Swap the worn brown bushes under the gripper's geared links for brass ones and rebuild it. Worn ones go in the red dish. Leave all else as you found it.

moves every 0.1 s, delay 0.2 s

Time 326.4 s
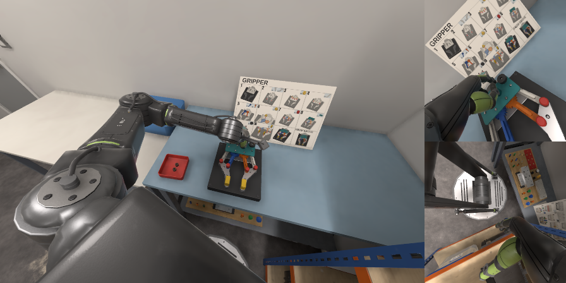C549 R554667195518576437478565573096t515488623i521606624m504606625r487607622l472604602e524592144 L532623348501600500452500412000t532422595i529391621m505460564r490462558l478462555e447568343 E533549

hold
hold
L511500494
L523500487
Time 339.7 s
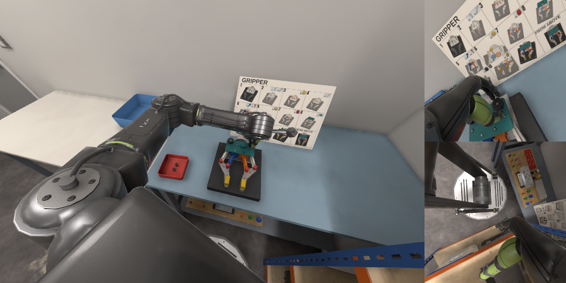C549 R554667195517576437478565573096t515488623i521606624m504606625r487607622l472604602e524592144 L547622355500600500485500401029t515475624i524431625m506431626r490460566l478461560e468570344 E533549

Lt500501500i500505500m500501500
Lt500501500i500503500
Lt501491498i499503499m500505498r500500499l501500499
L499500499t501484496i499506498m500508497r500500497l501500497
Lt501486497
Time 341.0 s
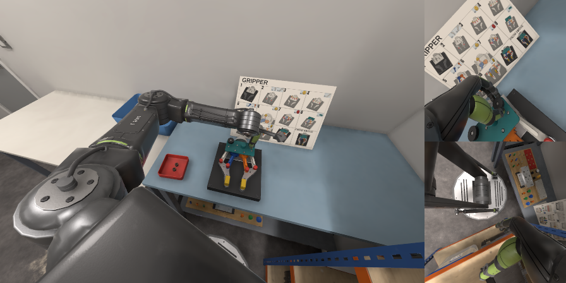C549 R554667195517576437478565573096t515488623i521606624m504606625r487607622l472604602e524592144 L547622355499600500444500417020t520472624i523436625m506437625r491460559l479460553e460567345 E533549

Lt493481494l500499499
Lt492481494r499499499l500499499
L501499500500501500500
hold
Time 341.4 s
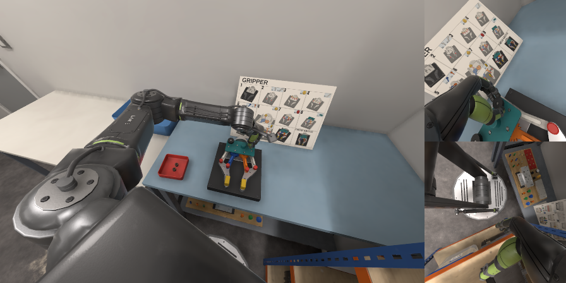C549 R554667195517576437478565573096t515488623i521606624m504606625r487607622l472604602e524592144 L547622355500600500431500427020t520471624i524436625m506437625r491459557l479459552e455566345 E533549

Lt491481494r500498499
Lt493486496i499507498m500506498r500499499
Lt497495499i500502499m500502499r500501500
Lt500501500i500499500m500499500
Lt500503500i500497500m500497500
Lt500505500i500495500m500495500
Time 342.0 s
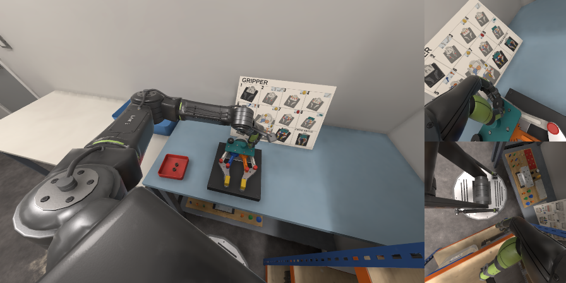C549 R554667195517576437478565573096t515488623i521606624m504606625r487607622l472604602e524592144 L547622355500600500431500428021t520472625i524436625m506436625r490459556l478459551e455566345 E533549

Lt497508500i500492500m500490500r500501502l500500503
Lt496505500m500493500r500501506l500501503
Lt496502500r500501505l501502506
L499499499l500501503
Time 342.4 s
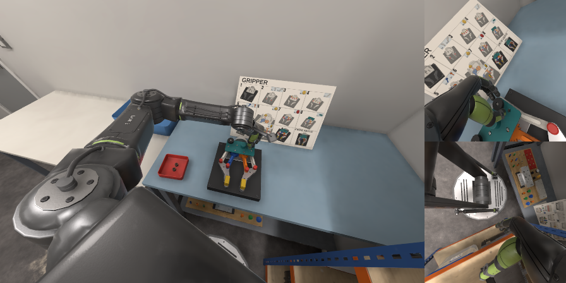C549 R554667195517576437478565573096t515488623i521606624m504606625r487607622l472604602e524592144 L547622355500600500431500428036t519479625i524429625m506428625r490460558l478459553e454566345 E533549

L499493499r500500502l500500503
L498487500500499500500t499500500r500500502l500500502
L489485503500495500500r500500502
L478487505500490500500r500500502l500500501
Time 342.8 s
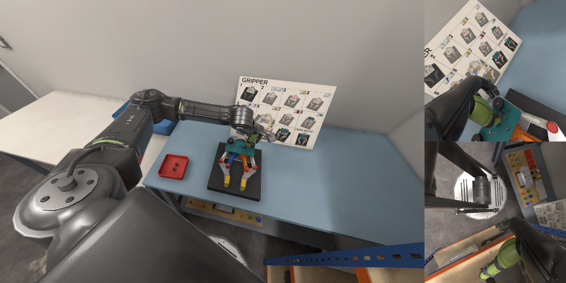C549 R554667195517576437478565573096t515488623i521606624m504606625r487607622l472604602e524592144 L547621355500600500431500428038t516480625i524427625m506427625r490460562l478460557e454566345 E533549

L467491508500486500500l500500501e477494497
L461496509500483500500r500499501e473494496
L463502509500484501500r500499501
L470507507499487501500
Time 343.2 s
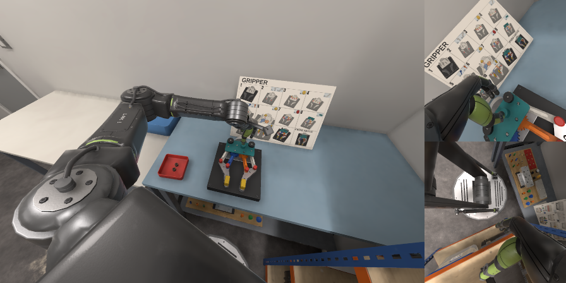C549 R554668195517576437478565573096t515488623i521606624m504606625r487607622l472604602e524592144 L538616357501600500441500419038t515480625i524427625m506427625r490460565l478460559e447564344 E533549

L480510505500491500500
L490514503500495500500
L497511501
L499507500t500494500i500504500m500505500
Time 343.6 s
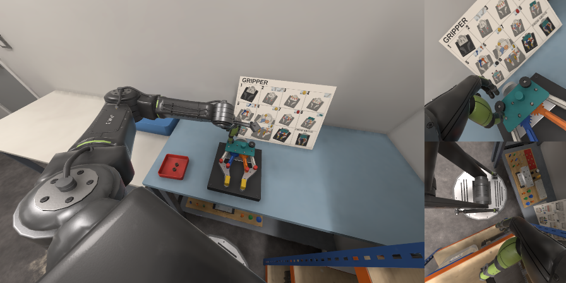C549 R554667195517576437478565573096t515488623i521606624m504606625r487607622l472604602e524592144 L525618360501600500458500409038t515480625i524427625m506427625r490460566l478460559e438564342 E533549

hold
Lt500495500i500504500m500505500
L501499500t500495500i500504500m500505500
Lt500496500i500504500m500505500
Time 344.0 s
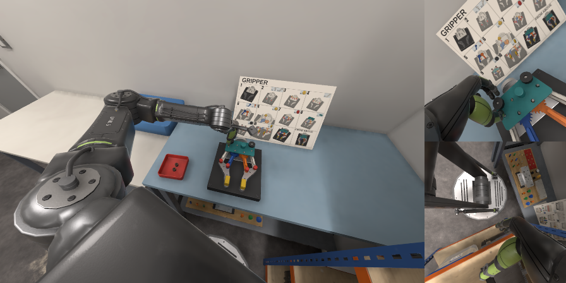C549 R554667195517576437478565573096t515488623i521606624m504606625r487607622l472604602e524592144 L524622361500600500460500408031t515476625i524430625m506430625r490460566l478460559e438565342 E533549

Lt499500500i500504500m500505500
L501500500i500502500m500500499
Lt500491498i499503499m500504498r500500499
Lt502482495i499505498m500507497r500500497l501500498
Lt502477493i499508498m500510497
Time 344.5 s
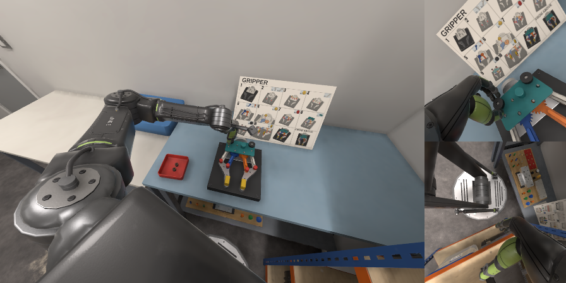C549 R554667195517576437478565573096t515488623i521606624m504606625r487607622l472604602e524592144 L524622361500600500460500408024t515474625i524434625m506435625r490460566l478460559e438565342 E533549

L501499500500502500500i499508498r500500497l501499497
L501499500500512500500t502480494m500510496r500500497
L501499500500524500500r500500497l500500498
L501500500500535500500r500500497l500500498
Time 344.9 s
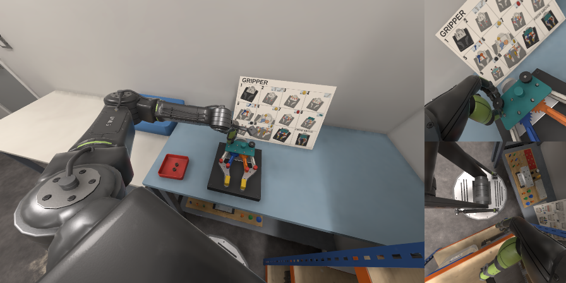C549 R554667195517576437478565573096t515488623i521606624m504606625r487607622l472604602e524592144 L524622361500600500457500410021t515471624i524435625m506435625r490460562l479460556e438565342 E533549

L501500500500541500500e483487495
L501499499501539500500t495480493m500508497r500499497l500499498
L501499499501531500500
L502499499500518499500t491482494i499510497l500499498
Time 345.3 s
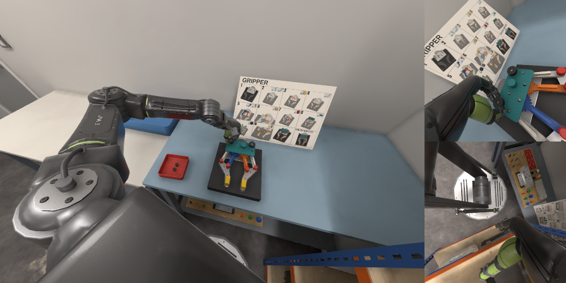C549 R554667195518576437478565573096t515488623i521606624m504606625r487607622l472604602e524592144 L524622361500600499417499444020t522470624i524434625m506437625r490460559l479460554e431562339 E533549

L502499499500507499500t490482494i499511497m500507498r499499499l500499498
hold
Lt489481493m501505498r500499499
Lt493486496i499508498m501504498
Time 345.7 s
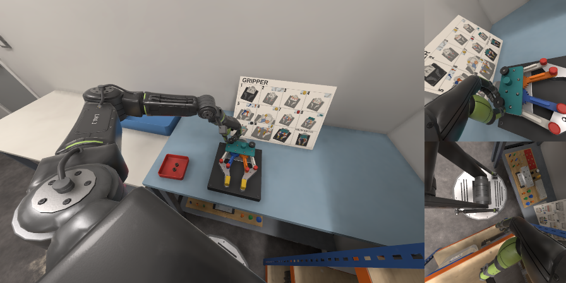C549 R554667195518576437478565573096t515488623i521606624m504606625r487607622l472604602e524592144 L524622361501600500407501463020t522471624i523433625m505438625r490458557l478458551e429560339 E533549

L502499498t499495499i500503499m500501499
Lt505501500i500499500m499499500r500500501
Lt504503500i500497500m500496500
Lt503505500i500495500m500495500
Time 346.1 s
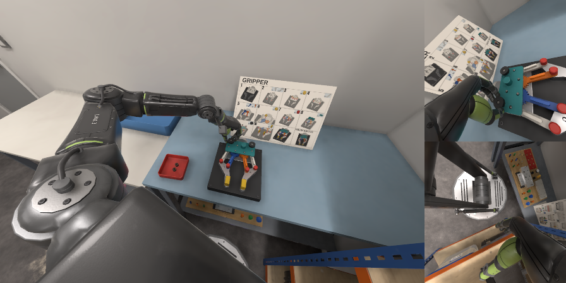C549 R554667195518576437478565573096t515488623i521606624m504606625r487607622l472604602e524592144 L524622361501600500407501463021t519472624i523433625m505438625r490458556l478458551e429560339 E533549

Lt499507500i500493500m501490500r500500503l500500503
Lt496506500i500497500r500501504l501502505
Lt495503500i500499500l501503504
L500499500m500499501r500503504l500502504
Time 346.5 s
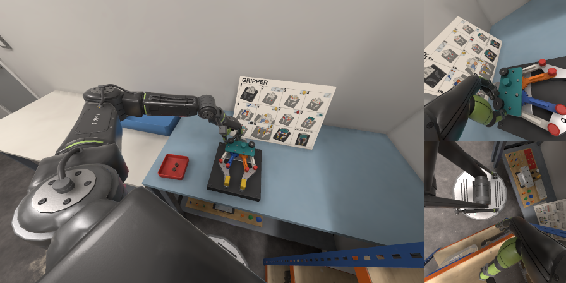C549 R554667195518576437478565573096t515488623i521606624m504606625r487607622l472604602e524592144 L524622361501600500407501464037t520479625i523426625m506428625r490458560l478459554e428560339 E533549

L500493500500500501500t498500500l500501504
L500485500t498500500r500501503l500500503
L500475500
L499468499500499500500t499505500i500494500m501494500
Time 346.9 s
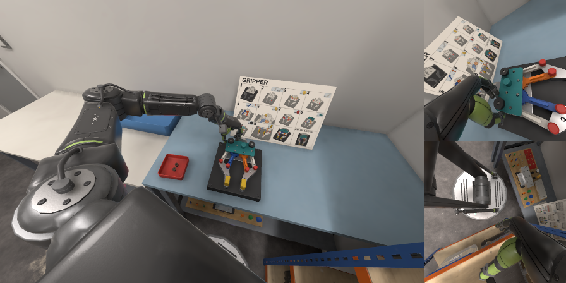C549 R554667195518576437478565573096t515488623i521606624m504606625r487607622l472604602e524592144 L524619361500600500407500464039t516480625i523427625m506426626r490461564l478461559e428559339 E533549

L494459499500498500500t500517500i500482500m501482500r500499501
L488455500500496500500t500528499i500472500m500472499
L475462500500491500500t500526498i500476498m500475499r500499501
L463474499500488501500
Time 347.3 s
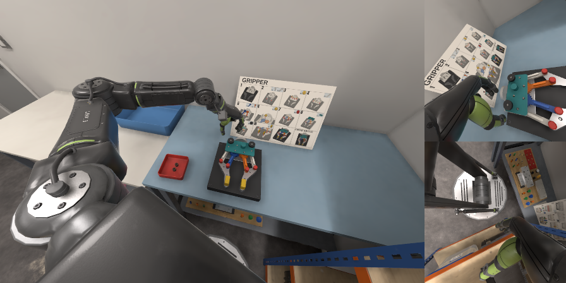C549 R554667195517576437478565573096t515488623i521606624m504606625r487607622l472604602e524592144 L522605361501600500408501461063t515491625i524413626m507414626r490460565l478461559e426555338 E533549

L458486499500486501500
L459495499499486500500
L465499499499488500500
L472500500500491500500
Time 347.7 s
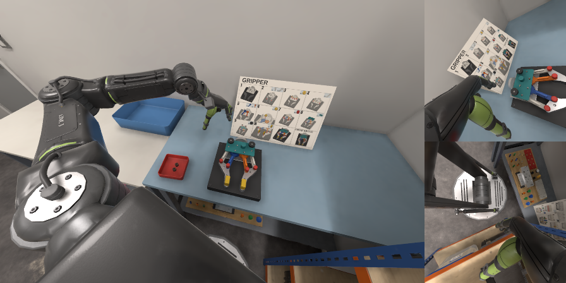C549 R554667195517576437478565573096t515488623i521606624m504606625r487607622l472604602e524592144 L506595360500600500416500445096t515513623i523399626m506394625r490460566l478461559e414552331 E533549

L479500500500493501500
L486500500500495501500
L493500500
hold
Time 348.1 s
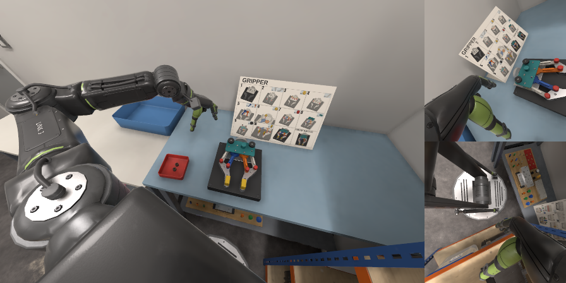C549 R554667195518576437478565573096t515488623i521606624m504606625r487607622l472604602e524592144 L494595360500600500424500434096t515513623i523399626m506394625r490460566l478461559e404552323 E533549

hold
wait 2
L502499501
L503499501
hold
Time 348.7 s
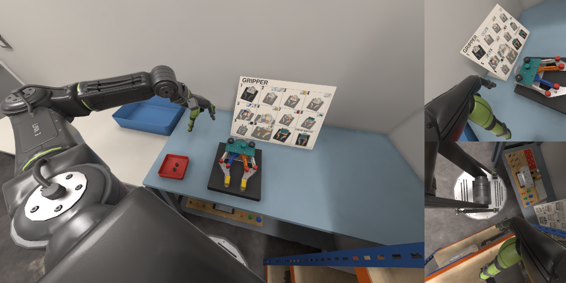C549 R554667195518576437478565573096t515488623i521606624m504606625r487607622l472604602e524592144 L493595360500600500425500434096t515513623i523399626m506394625r490460566l478461559e403552321 E533549

hold
hold
hold
hold
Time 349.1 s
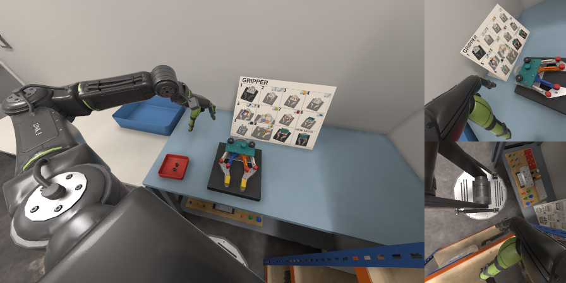C549 R554667195518576437478565573096t515488623i521606624m504606625r487607622l472604602e524592144 L493595360500600500425500434096t515513623i523399626m506394625r490460566l478461559e403552321 E533549

hold
hold
hold
hold
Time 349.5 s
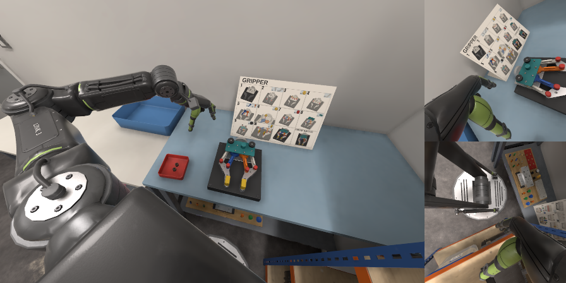C549 R554667195518576437478565573096t515488623i521606624m504606625r487607622l472604602e524592144 L493595360500600500425500434096t515513623i523399626m506394625r490460566l478461559e403552322 E533549

hold
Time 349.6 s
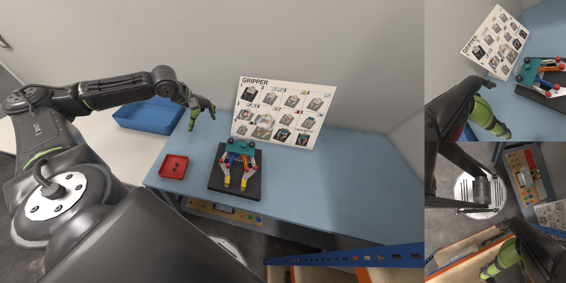C549 R554667195518576437478565573096t515488623i521606624m504606625r487607622l472604602e524592144 L493595360500600500425500434096t515513623i523399626m506394625r490460566l478461559e403552321 E533549

hold
hold
hold
hold
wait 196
done
